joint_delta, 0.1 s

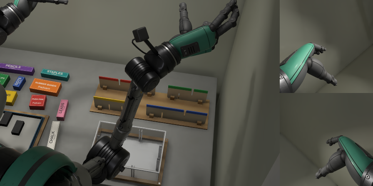R joints 51 0 14 127 -15 -64 74, 520 -364 611, 97 16 16, 11 -96 27, 96, tips 15 -12 123, 23 106 124, 6 106 125, -10 40 71, -21 39 64. L joints 42 1 -19 131 0 -64 96, 502 33 555, 58 -81 12, -78 -59 -23, 96, tips 15 12 123, 21 -106 124, 4 -106 125, -13 -107 122, -28 -104 102. Torso joints 299. Camera -200 -545 1158, 58 28 -76, 45 -89 2

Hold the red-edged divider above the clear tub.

R503503499499501494496500t500500500i500495501m500498500r500500495l500500495 L501500500500500499500500
